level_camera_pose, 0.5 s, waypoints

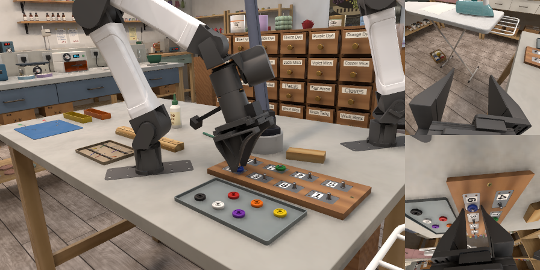R 61 263 651, 30 93 -23, 61 1 80, 35. L 548 177 614, -24 41 -88, -92 19 34, 75. Camera 290, -1 29 96, 100 5 0
R515566413530593477561501580035 L637544404476541412408519534075

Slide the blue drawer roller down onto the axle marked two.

R516566413530593477561500580031
